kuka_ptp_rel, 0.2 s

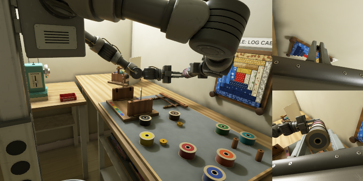R joints 72 51 -97 85 2 22 -107, 670 -211 1057, 49 83 -24, 86 -51 0, 55. L joints 57 4 -100 46 34 -10 5, 777 -29 982, 86 -50 0, 17 30 94, 8. Torso joints 827. Base. Camera -32 -771 1206, 51 80 -31, 85 -52 4

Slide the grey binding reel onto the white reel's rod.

R: PTP_REL {A1 0.02, A2 -0.15, A3 -0.01, A4 -0.15, A5 -0.05, A6 -0.01, A7 0.03}
R: GRIP(45.0)
L: PTP_REL {A1 -0.04, A2 -0.06, A3 0.05, A4 -0.31, A5 -0.05, A6 0.22, A7 0.15}
L: GRIP(0.0)
